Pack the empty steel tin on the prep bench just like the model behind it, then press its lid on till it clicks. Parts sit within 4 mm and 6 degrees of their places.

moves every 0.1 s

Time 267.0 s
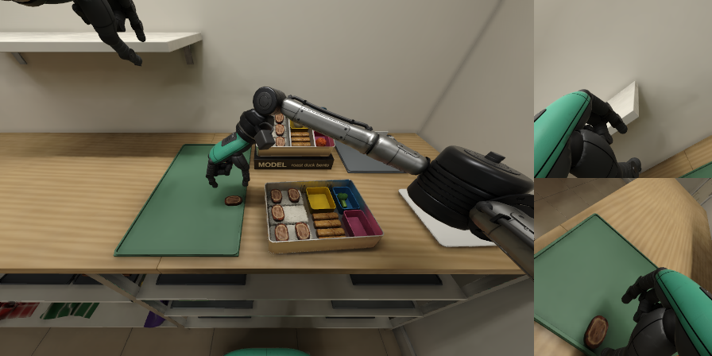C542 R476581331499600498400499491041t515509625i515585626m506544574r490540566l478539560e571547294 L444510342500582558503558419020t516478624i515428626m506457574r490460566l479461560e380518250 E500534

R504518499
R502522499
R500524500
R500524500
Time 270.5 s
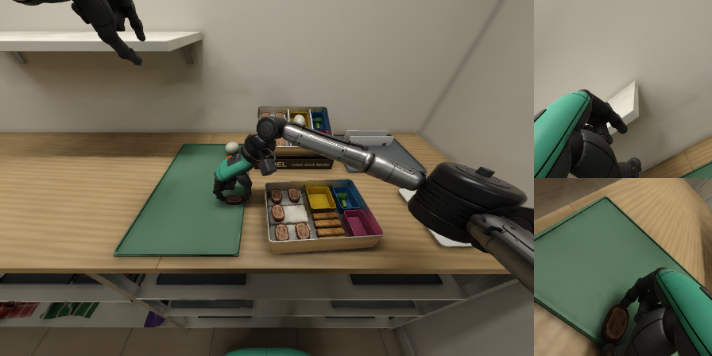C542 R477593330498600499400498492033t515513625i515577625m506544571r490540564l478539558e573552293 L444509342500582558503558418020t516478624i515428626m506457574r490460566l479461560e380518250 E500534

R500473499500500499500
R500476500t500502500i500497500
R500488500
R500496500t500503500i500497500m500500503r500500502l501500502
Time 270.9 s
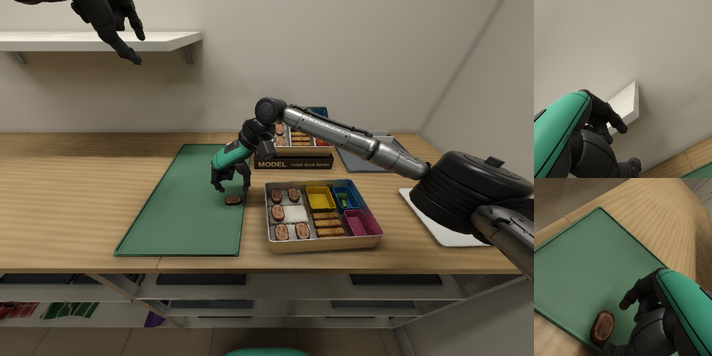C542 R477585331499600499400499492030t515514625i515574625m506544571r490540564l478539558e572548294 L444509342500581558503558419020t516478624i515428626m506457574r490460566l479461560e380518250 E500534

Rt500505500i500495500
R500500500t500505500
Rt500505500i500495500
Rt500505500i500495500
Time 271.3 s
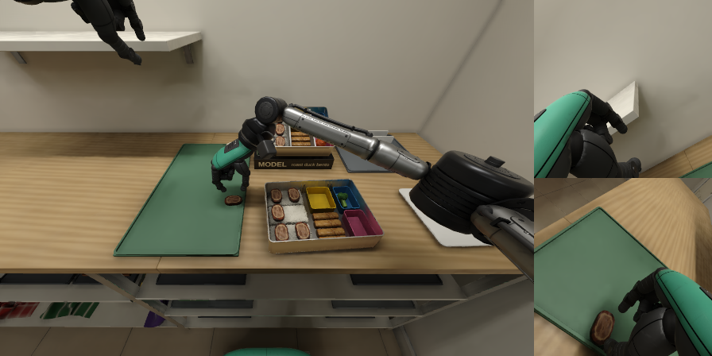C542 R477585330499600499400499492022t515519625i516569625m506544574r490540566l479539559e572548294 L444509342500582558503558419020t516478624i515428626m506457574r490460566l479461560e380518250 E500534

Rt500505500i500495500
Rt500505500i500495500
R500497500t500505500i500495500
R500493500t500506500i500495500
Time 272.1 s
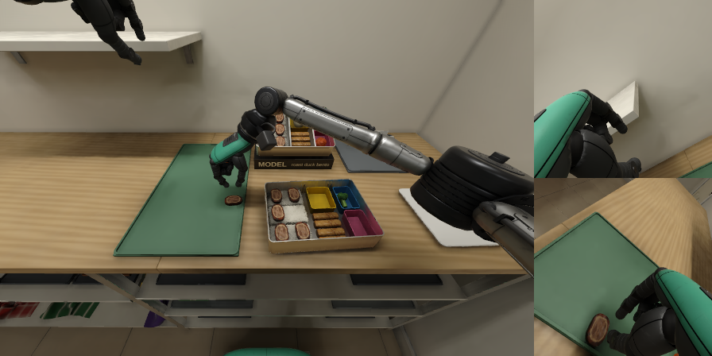C542 R477580330499600499400499491009t515528625i516561626m506544574r490540566l479539560e572546294 L444509342500582558503558419020t516478624i515428626m506457574r490460566l479461560e380518250 E500534

R497499500499498500500t500484500i499520500
Rt501484500i500517500
R500500500500500500500t500489500
R500500500
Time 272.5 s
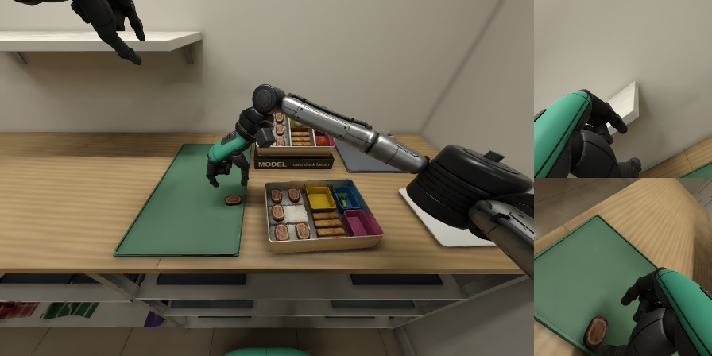C542 R476580330499600499401499490039t515510625i515584626m506544574r490540566l479539560e571546295 L444509342500582558503558419020t516478624i515428626m506457574r490460566l479461560e380518249 E500534

hold
hold
hold
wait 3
R503505499500500501500
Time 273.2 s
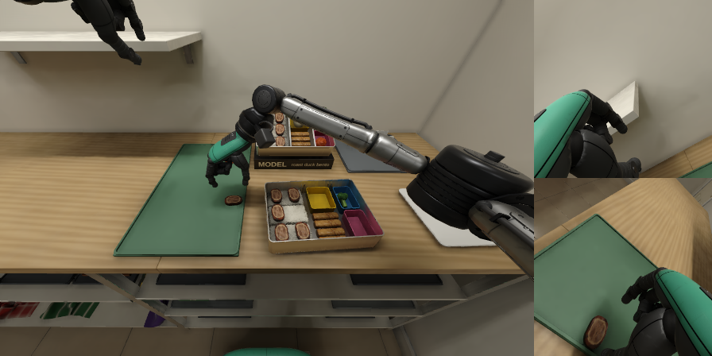C542 R476580331499600499400499490041t515508625i515585626m506544574r490540566l479539560e571546295 L444509342500582558503558419020t516478624i515428626m506457574r490460566l479461560e380518250 E500534

R504512499
R504519500500500501500
R502523500
R500525499
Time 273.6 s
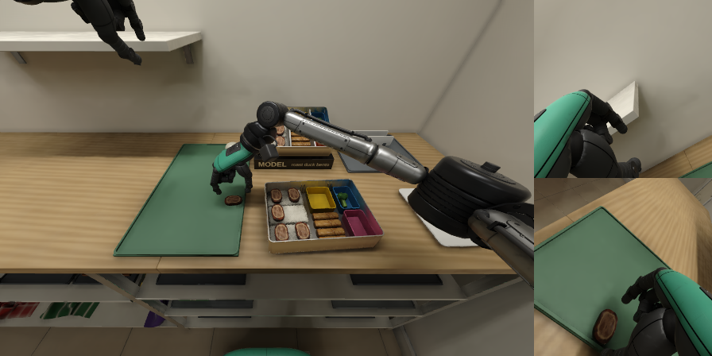C542 R477588330498600499401498490041t515508625i515585626m506544574r490540566l479539560e572550294 L444509342500582558503558419020t516478624i515428626m506457574r490460566l479461560e380518250 E500534

R500523499
R500518500
R500513500
Re501500500
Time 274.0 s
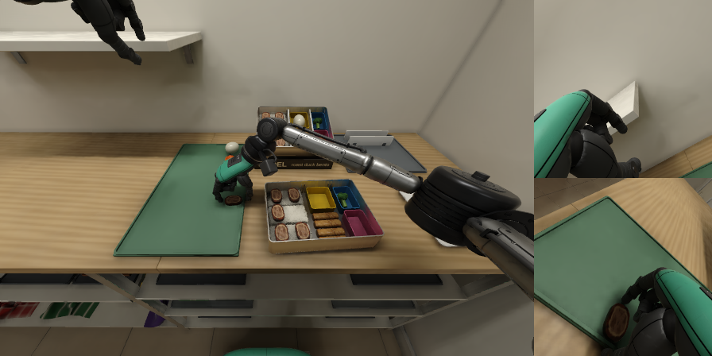C542 R477595330498600499401498490041t515508625i515585626m506544574r490540566l479539560e572554293 L444509342500582558503558419020t516478624i515428626m506457574r490460566l479461560e380518250 E500534

R500502500
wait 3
Rt501501500i500498500
R500499500t501503500i500496500
Rt500503500
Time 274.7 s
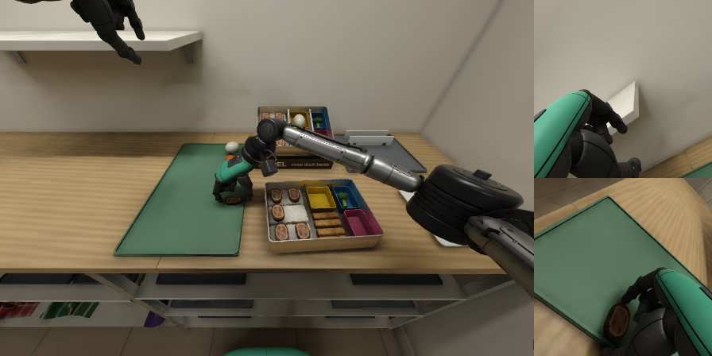C542 R477595330498600499401498490040t515509625i515584626m506544574r490540566l479539560e573553293 L444509342500582558503558419020t516478624i515428626m506457574r490460566l479461560e380518250 E500534

Ri500496500
Rt500503500i500496500
Ri500495500
Rt500503500i500495500
Rt500503500i500500499
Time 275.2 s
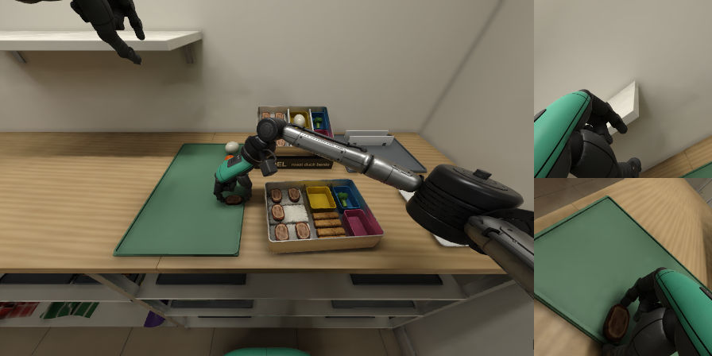C543 R477595330498600499401498490034t515513625i515579626m506544574r490540566l479539560e572553293 L444509342500582558503558419020t516478624i515428626m506457574r490460566l479461560e380518250 E500534

R501500500t500504500i500501500
Rt500501500i500497500
Ri500495500m500500498r500500499l500500499
Rr500500498
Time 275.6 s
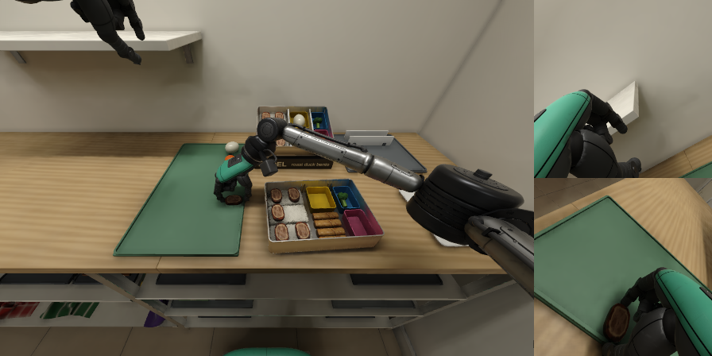C543 R477595330498600499401498490033t515514625i515579626m506544574r490540566l479539559e573553293 L444509342500582558503558419020t516478624i515428626m506457574r490460566l479461560e380518250 E500534

Rm500500498l500500498
Ri500497500
Rm500500499
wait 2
R500494500
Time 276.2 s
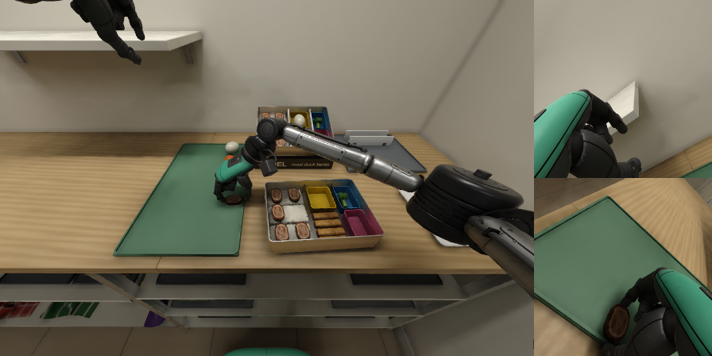C543 R477595330498600499401498490033t515513625i515579626m506544572r490540564l479539558e573553293 L444509342500582558503558419020t516478624i515428626m506457574r490460566l479461560e380518250 E500534

R500487500
R500479500
R500474499500500499500t500502499i500496499
R500476499t500503499
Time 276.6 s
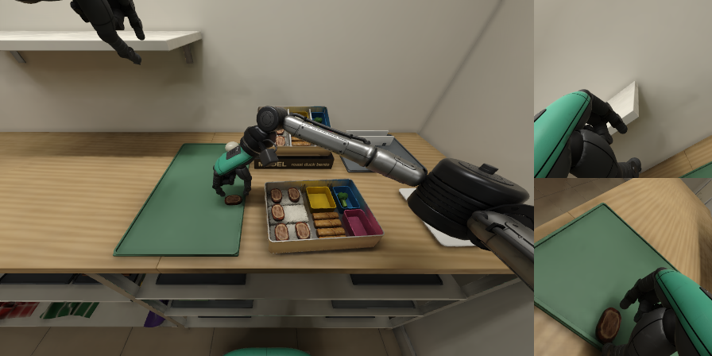C543 R477587330498600499400498490030t515514625i515575625m506544572r490540564l479539558e572550293 L444509342500582558503558419020t516478624i515428626m506457574r490460566l479461560e380518250 E500534

Ri500497500
R500497500t500503500i500498500m500500503r500500502l500500502
Rt500504500i500496500
Rt500504500i500496500
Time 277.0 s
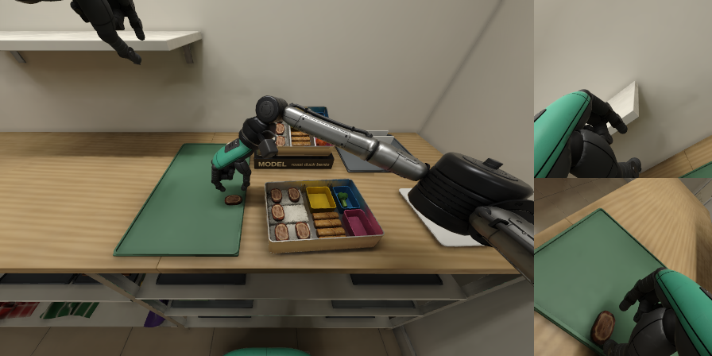C543 R477584330499600499400499490025t515518624i515572625m506543574r490540565l479539559e572549294 L444509342500582558503558419020t516478624i515428626m506457574r490460566l479461560e380518250 E500534

Rt500504500i500496500
Rt500504500i500496500
Rt500504500i500496500
Rt500504500i500496500
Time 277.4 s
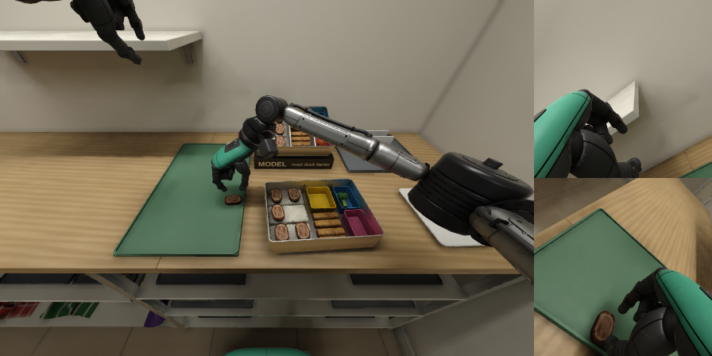C543 R477584330499600499400499490018t515523624i515568625m506544574r490540566l479539559e572549294 L444509342500582558503558419020t516478624i515428626m506457574r490460566l479461560e380518250 E500534

R500499499t500503500i500496500
R500495499t499504500i500496500
R500491500i500496500
R500487500t499504500i500496500
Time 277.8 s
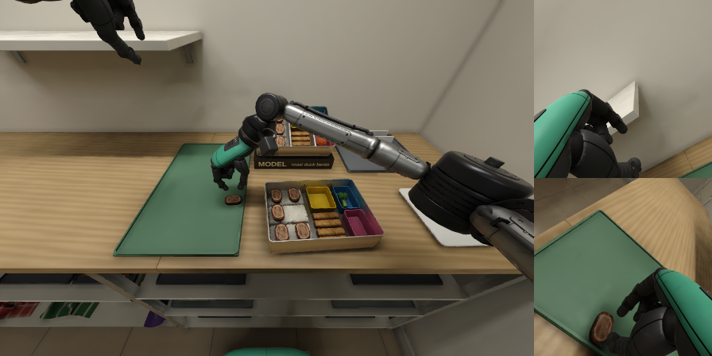C543 R477583330499600499400499490011t515527624i515563625m506544574r490540566l479539559e572548294 L444509342500582558503558419020t516478624i515428626m506457574r490460566l479461560e380518250 E500534

R499488500t500496500i499508500
R497493501t500489500i499515500
R496498501t501484500i500520500
R497500500500499499500t500484500i500517500
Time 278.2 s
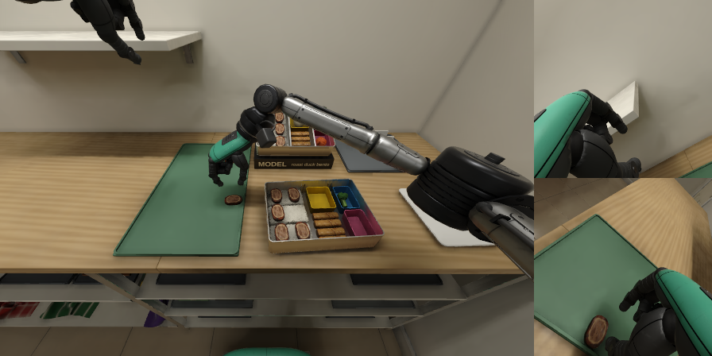C543 R476580331499600499401499490026t515519624i515575626m506544575r490540566l479539559e571547295 L444509342500582558503558419020t516478624i515428626m506457574r490460566l479461560e380518250 E500534

Ri500510500
R501500500500500500500
hold
hold
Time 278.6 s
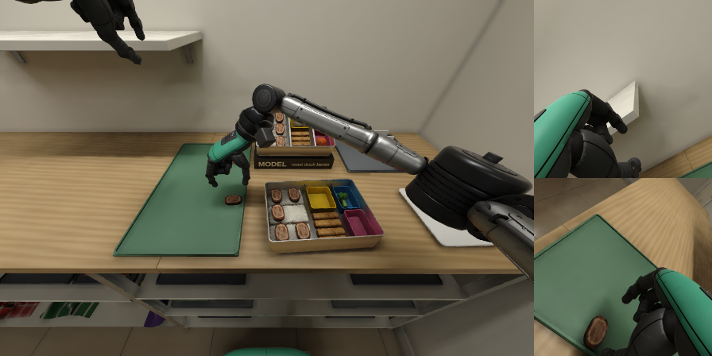C543 R476580331499600499401499490041t515508624i515585626m506544575r490540566l479539559e570547295 L444509342500582558503558419020t516478624i515428626m506457574r490460566l479461560e380518250 E500534

R502505500500501501500
R504512500500501502500
R504519500
R502523499
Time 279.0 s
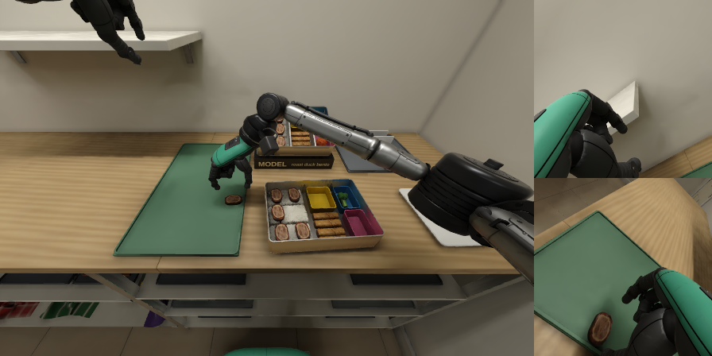C543 R477584331497600499400497491042t515508624i515585626m506544575r490540566l479539559e572550294 L444509342500582558503558419020t516478624i515428626m506457574r490460566l479461560e380518250 E500534

R500524499
R500523500
R500518500
R500512499
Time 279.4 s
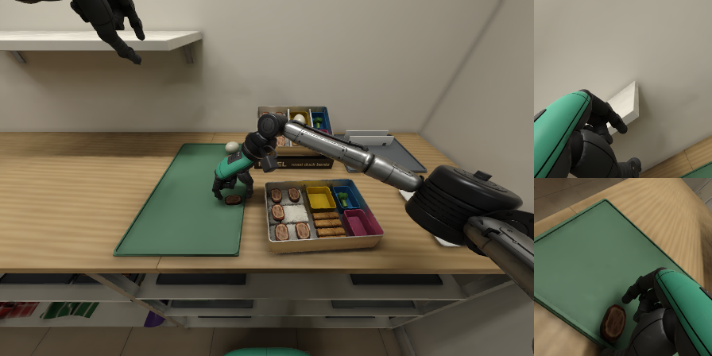C543 R477593330497600499400497491042t515508624i515585626m506544575r490540566l479539559e572554293 L444509342500582558503558419020t516478624i515428626m506457574r490460566l479461560e380518250 E500534

R500506500
hold
hold
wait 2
R500500499t500504500i500498500
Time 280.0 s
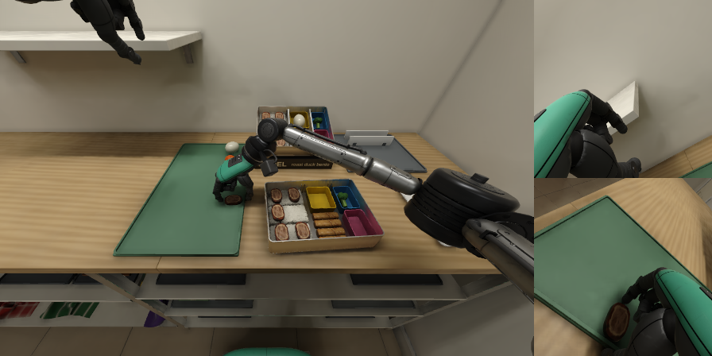C543 R477595331497600499400497491042t515508624i515585626m506544575r490540566l479539559e572555292 L444509342500582558503558419020t516478624i515428626m506457574r490460566l479461560e380518250 E500534

Rt500507500i500496500
Ri500496500
Rt500504500i500496500
Rt500498500i500495500
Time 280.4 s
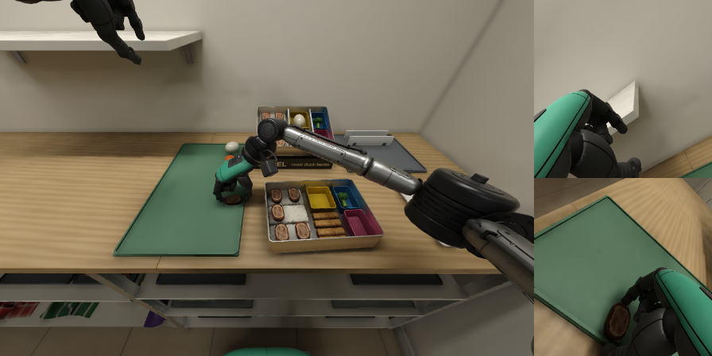C543 R477595330497600499400497491034t515514624i515581626m506544575r490540566l479539559e572555292 L444509342500582558503558419020t516478624i515428626m506457574r490460566l479461560e380518250 E500534

Ri500495500
Ri500495500
Rt501502500i501498500m500500499
Rm500500498r500500499l500500499
Rt500503500i500498500r500500498
Rm500500498l500500498
Rt500502500
Ri500497500
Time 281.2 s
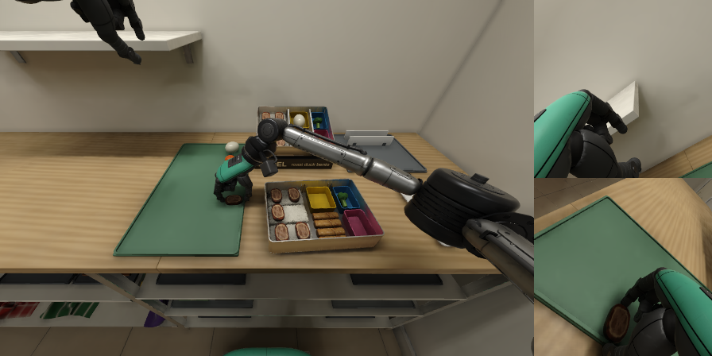C542 R477595330497600499400497491033t515514624i515579626m506544572r491540564l478539557e572555292 L444509342500582558503558419020t516478624i515428626m506457574r490460566l479461560e380518250 E500534

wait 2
R500495500e501494502
R500488500500500499500t500502500
R500479500m500500499
R500473500500500499500t500502500i500497499
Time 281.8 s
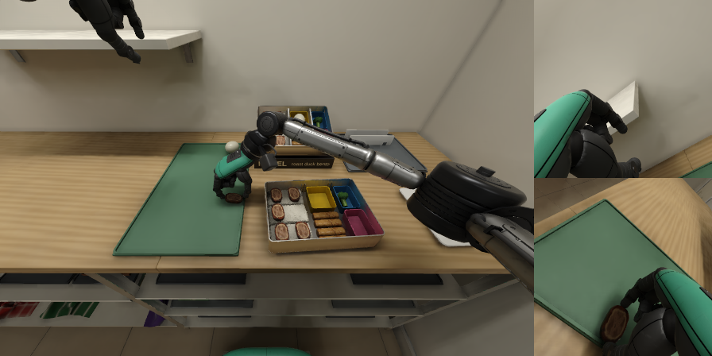C543 R477590330498600499400498491030t515515624i515577626m506544572r491540564l478539557e572552293 L444509342500582558503558419020t516478624i515428626m506457574r490460566l479461560e380518249 E500534

R500476500t500503500i500497500
R500487500i500498500
Rt500502500i500497500m500500503r500500502l500500502
Rt500504500i500494500
